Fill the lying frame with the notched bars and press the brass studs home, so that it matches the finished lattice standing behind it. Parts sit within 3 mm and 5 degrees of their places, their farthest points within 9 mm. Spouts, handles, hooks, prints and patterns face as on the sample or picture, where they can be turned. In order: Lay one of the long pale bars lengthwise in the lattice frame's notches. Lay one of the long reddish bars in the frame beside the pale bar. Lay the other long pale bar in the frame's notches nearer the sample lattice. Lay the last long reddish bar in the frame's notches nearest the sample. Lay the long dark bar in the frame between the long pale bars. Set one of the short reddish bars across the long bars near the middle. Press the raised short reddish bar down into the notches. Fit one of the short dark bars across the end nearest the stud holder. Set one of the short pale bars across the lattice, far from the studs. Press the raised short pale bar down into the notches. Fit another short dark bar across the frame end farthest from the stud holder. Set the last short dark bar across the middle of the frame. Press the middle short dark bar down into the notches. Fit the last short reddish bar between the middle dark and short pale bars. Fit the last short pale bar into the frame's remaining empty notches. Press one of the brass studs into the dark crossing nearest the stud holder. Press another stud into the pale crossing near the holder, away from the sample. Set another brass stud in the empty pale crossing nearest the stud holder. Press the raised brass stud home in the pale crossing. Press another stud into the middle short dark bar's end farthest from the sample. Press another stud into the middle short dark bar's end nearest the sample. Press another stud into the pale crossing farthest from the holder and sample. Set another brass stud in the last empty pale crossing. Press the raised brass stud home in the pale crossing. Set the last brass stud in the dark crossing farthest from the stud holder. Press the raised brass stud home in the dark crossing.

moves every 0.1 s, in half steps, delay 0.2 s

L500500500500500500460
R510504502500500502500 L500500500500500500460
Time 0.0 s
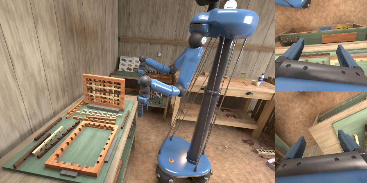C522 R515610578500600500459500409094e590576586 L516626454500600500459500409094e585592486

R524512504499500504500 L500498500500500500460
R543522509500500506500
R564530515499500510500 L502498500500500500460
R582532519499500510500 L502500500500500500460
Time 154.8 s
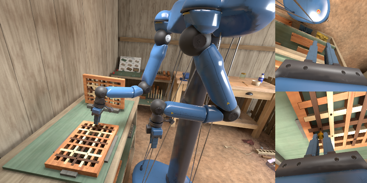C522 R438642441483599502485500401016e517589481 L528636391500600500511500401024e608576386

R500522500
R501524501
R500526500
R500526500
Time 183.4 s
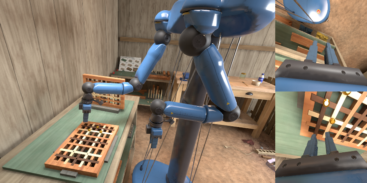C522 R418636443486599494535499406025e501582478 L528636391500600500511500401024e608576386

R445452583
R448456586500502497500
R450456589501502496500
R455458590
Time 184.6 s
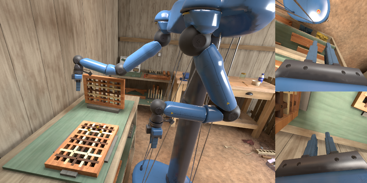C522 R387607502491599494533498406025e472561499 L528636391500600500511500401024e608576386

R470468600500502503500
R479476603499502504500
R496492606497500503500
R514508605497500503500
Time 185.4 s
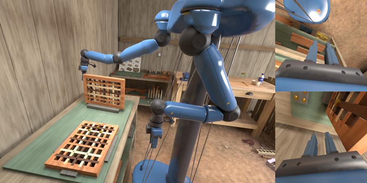C522 R384603546488599491532496405025e465544523 L528636391500600500511500401024e608576386

R565570551501498501500
R566576544503498503500
R566580538503498503500
R565580534503498503500
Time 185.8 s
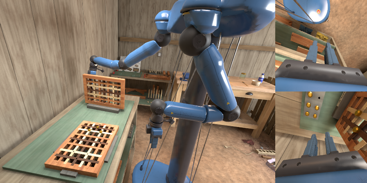C522 R397617560486599491533497406025e475556528 L528636391500600500511500401024e608576386

R564578530503496503500
R558574527
R544556521503498500500
R528538514
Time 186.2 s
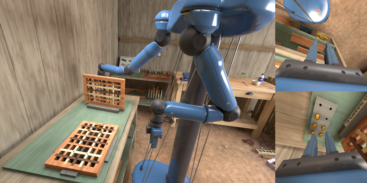C522 R411635567484598493536499407025e487568529 L528636391500600500511500401024e608576386

R514518509
R504506501
hold
hold
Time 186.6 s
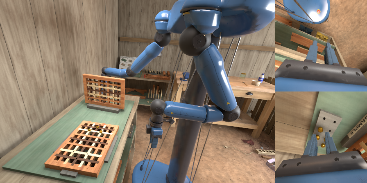C522 R417642570484599494536500407025e492571530 L528636391500600500511500401024e608576386

R500510500
R499522499
R499528499
R497530500
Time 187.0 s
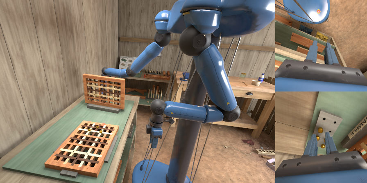C522 R417644570484599494536500407025e491571530 L528636391500600500511500401024e608576386

R500528500
R500520500
R501512499
hold
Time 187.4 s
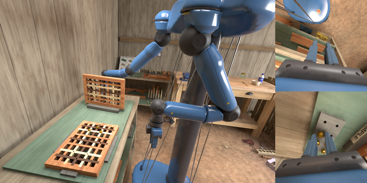C522 R416650569484599494536500407025e489569531 L528636391500600500511500401024e608576386

hold
R500498500500500500475
hold
R499500501
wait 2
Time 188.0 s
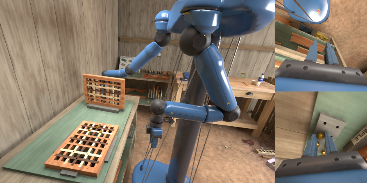C522 R416651569484599494536500407025e489568531 L528636391500600500511500401024e608576386

hold
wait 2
R500482500
R500464500
R499448499
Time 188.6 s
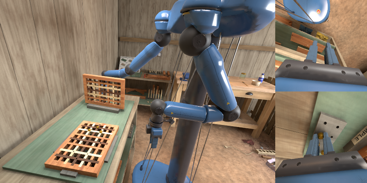C522 R416651569484599494536500407016e489568531 L528636391500600500511500401024e608576386

R493434496499502499500
R475422489496504496500
R453418482494506494500
R438418474494506494500
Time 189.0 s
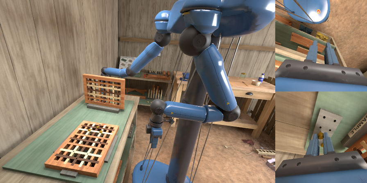C522 R416640569484599494535500406016e491570530 L528636391500600500511500401024e608576386

R434424470496506496500
R434426465496506496500
R435428457496504496500
R436432450497504497500
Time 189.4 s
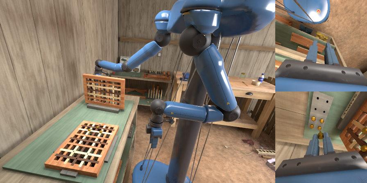C522 R403623564488599491531495405016e480560531 L528636391500600500511500401024e608576386

R441438441497504497500
R446446429499502496500
R452454418500502497500
R460466409500502497500
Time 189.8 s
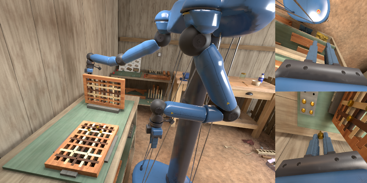C522 R389608553490599489528492404016e468546528 L528636391500600500511500401024e608576386

R472474404500502497500
R486484398500502497500
R499494397501500499500
R511500398501500499500
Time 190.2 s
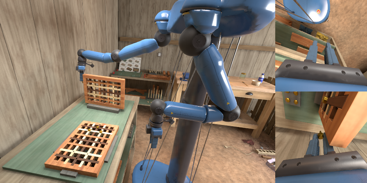C522 R380600534493599489526491404016e462540519 L528636391500600500511500401024e608576386

R524508400501500499500
R534514401503498500500
R541518405503498500500
R548522410501498499500
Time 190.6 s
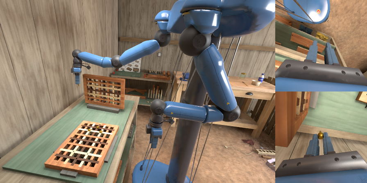C522 R382600511494599491525493404016e465551506 L528636391500600500511500401024e608576386

R552526414503498500500
R557528415501496501500
R558528417501496501500
R558528417
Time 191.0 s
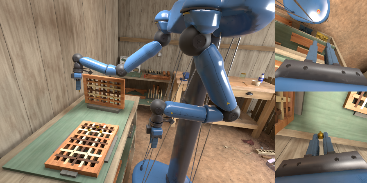C522 R393605491493600493527495404016e474564496 L528636391500600500511500401024e608576386

R558530417501498501500
R557530418
R557530418500498503500
R557530418500498503500
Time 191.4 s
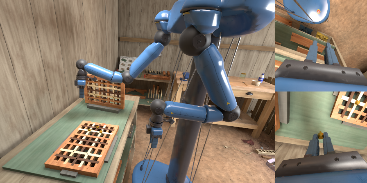C522 R405611472492600494529497404016e486574488 L528636391500600500511500401024e608576386

R558532417500496503500
R557532418
R557532418500498503500
R557534418499498504500
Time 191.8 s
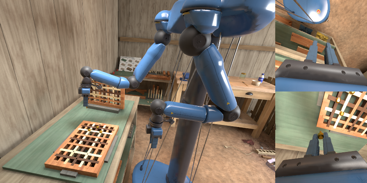C522 R418618454490599495531498405016e497580482 L528636391500600500511500401024e608576386

R558536419
R557536421499496501500
R555536419499496504500
R557538421
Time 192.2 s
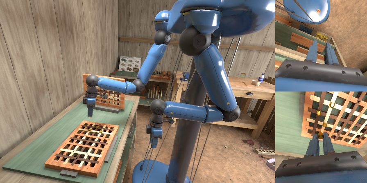C522 R431626436488599495532499405016e506584477 L528636391500600500511500401024e608576386

R557538421500498503500
R554538427500496503500
R550536431500496503500
R538528448
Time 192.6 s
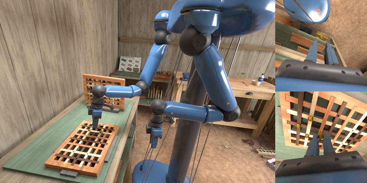C522 R443634418486599495534500406016e513585472 L528636391500600500511500401024e608576386

R524518465499500501500
R511508483
hold
hold
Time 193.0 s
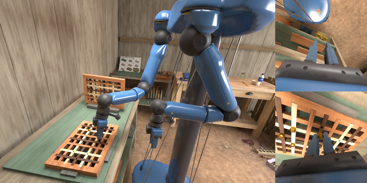C522 R452641406484599494535500407016e516585468 L528636391500600500511500401024e608576386

hold
hold
R500510500
R501520501
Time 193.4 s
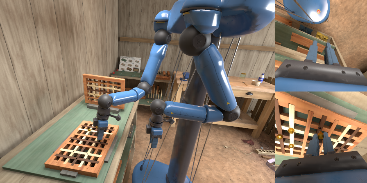C522 R452641406484599494535500407016e516585468 L528636391500600500511500401024e608576386

R501524501
R500522500
R500524500
R500524500
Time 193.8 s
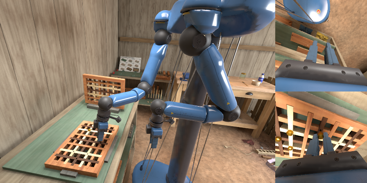C522 R452645406484599494535500407016e516585468 L528636391500600500511500401024e608576386

R500526500
R500526500
R500526500
R501534501
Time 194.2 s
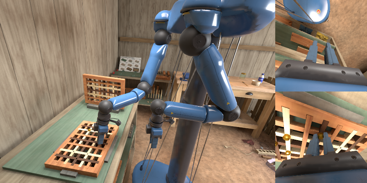C522 R452650406484599494535500407017e515585468 L528636391500600500511500401024e608576386

R501532501
R501532501
hold
hold
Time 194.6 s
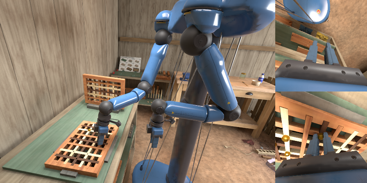C522 R452651406483598494535500406017e515584468 L529636391499600500511500401024e608576386

R501524501500500497510
R501518501500500497508
R501510501
R501506501
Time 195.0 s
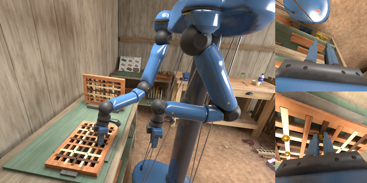C522 R452651406484599494535500406017e515584467 L528636391499600500511500401024e608576386

R501504499
R503500500
R501486501
R500466503499500501500
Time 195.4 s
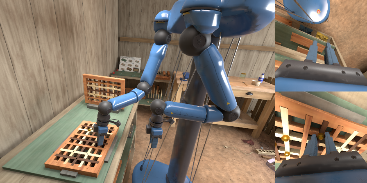C522 R452651406484599495535500406025e515585468 L528636391500600500511500401024e608576386

R496444516499500507500
R493430533497500511500
R491426554496500513500
R489428571496502513500
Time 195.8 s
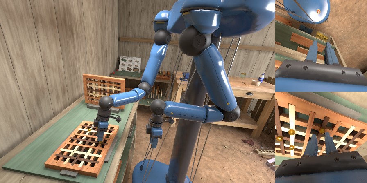C522 R451642408481598494535501406025e517586470 L528636390500600500511500401024e608576386

R486432582497502511500
R484436586499500510500
R484440589499500510500
R483444590499502510500
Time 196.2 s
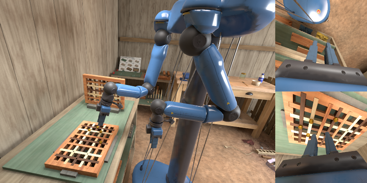C522 R449626424472596490535501406025e523590479 L528636391500600500511500401024e608576387

R483446593499502510500
R483448593499500510500
R482452595499500510500
R482452595500502508500
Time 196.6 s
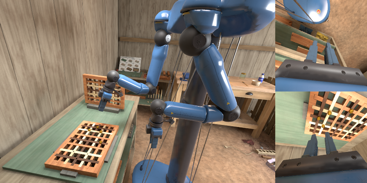C522 R445614444465593489534501406025e528592487 L528636391500600500511500401024e608576387

R482452595499502510500
R480452593499500510500
R483450593497500508500
R482448592497502508500
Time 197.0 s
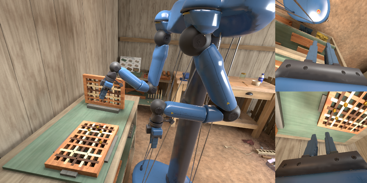C522 R441603465458590487534502406025e530593492 L528636391500600500511500401024e608576387

R483446590499502510500
R483444590499500510500
R483444590499502510500
R483448590499502510500
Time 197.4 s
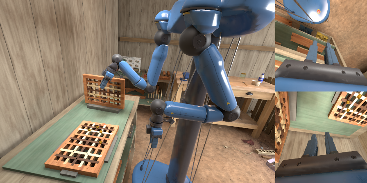C522 R438591485452586485533502406025e527592495 L528636391500600500511500401024e608576387

R483452593497500508500
R482458598497500508500
R480470599
R479484600499502501500
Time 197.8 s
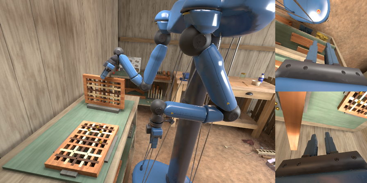C522 R434580505446583483533502406025e519591501 L528636391500600500511500401024e608576387

R476502600
R473522598500500497500
R472542590500498494500
R472558582501498493500
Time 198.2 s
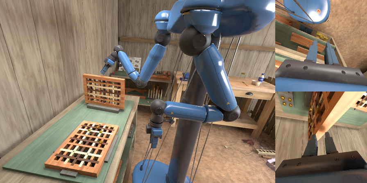C522 R429578527445582482533502405025e512587511 L528636391500600500511500401024e608576387

R472572571503500492500
R469582559504500490500
R467590549504500490500
R469594542503500489500
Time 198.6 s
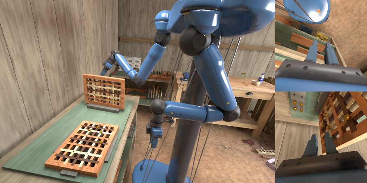C522 R423592545450585482534500406025e509585518 L528636391500600500511500401024e608576387

R467596535506498489500
R467598530506498489500
R467600527506500489500
R467600524506500489500
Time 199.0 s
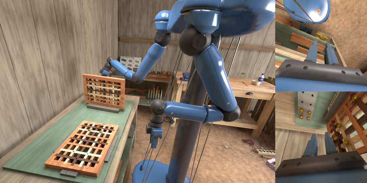C522 R415612554458589483535499406025e505582521 L528636391500600500511500401024e608576386

R469596523507498490500
R470588518506498492500
R477566514504500493500
R483544508504500496500
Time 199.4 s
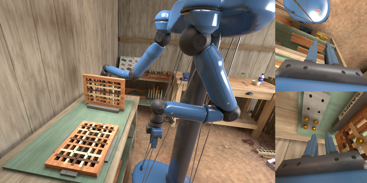C522 R409634560465593486536499407025e497577525 L528636391500600500511500401024e608576386

R492522503
hold
hold
R501510499
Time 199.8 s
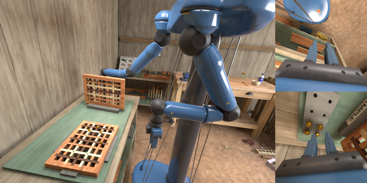C522 R406642562468594487536500407025e491571528 L528636391500600500511500401024e608576386

R500524500
R499530499
R499530499
R500528500
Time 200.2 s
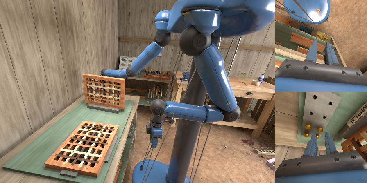C522 R406645562468594488536500407025e491571528 L528636391500600500511500401024e608576386

R501522501
R501510501
R501502499
hold
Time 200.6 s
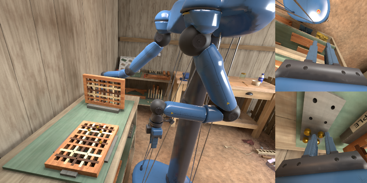C522 R406651562468594488536500407025e489569529 L528636391500600500511500401024e608576386

R500500500500500500475
hold
R500500500
hold
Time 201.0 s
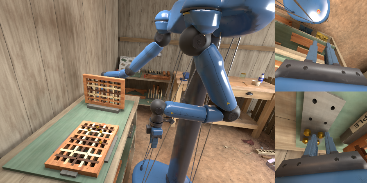C522 R406651562468594488536500407023e489569529 L528636391500600500511500401024e608576386

hold
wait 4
R500484500
R500464500
R500442500499500501500
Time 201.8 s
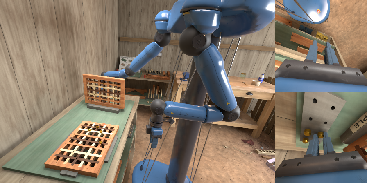C522 R406651562468594488536500407016e489569529 L528636391500600500511500401024e608576386

R503428497497500506500
R511414492497500511500
R520404486497500514500
R525398480496500513500
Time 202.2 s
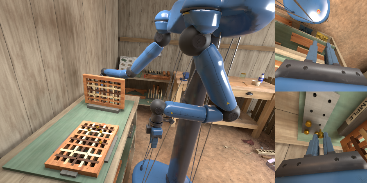C522 R406642562467593487536500407016e493573527 L528636391500600500511500401024e608576386

R528396477496500513500
R528400472497498511500
R528402469499498510500
R527402462499500510500
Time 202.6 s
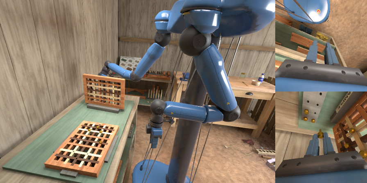C522 R411617558457589486536502407016e502580523 L528636391500600500511500401024e608576386

R528404455499500510500
R527410448497500508500
R524414439497500508500
R523422429499500510500
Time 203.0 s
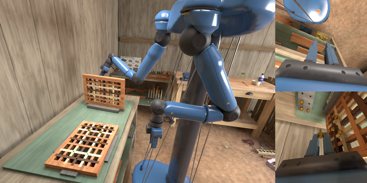C522 R418596550450585485536505407016e506583519 L528636391500600500511500401024e608576386

R521428422500500508500
R520440412499500507500
R516454405500500506500
R511472398500500506500
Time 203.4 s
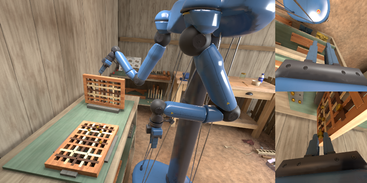C522 R423579535444582486534507406016e507585515 L528636391500600500511500401024e608576386

R510490394
R506512395500498500500
R502530400501498499500
R497544404501500496500
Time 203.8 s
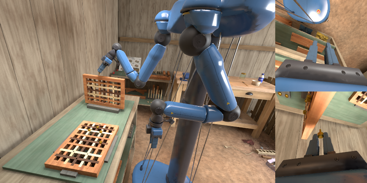C522 R426572513441580486534509406016e510587506 L528636391500600500511500401024e608576386

R497554407500500494500
R496560411500500494500
R493562414500500494500
R490560414500500492500
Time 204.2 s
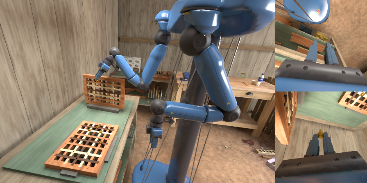C522 R426581492443581487534509406016e516590497 L528636391500600500511500401024e608576386

R489560412500500492500
R486560412500500492500
R486560412500498492500
R486558412500498492500
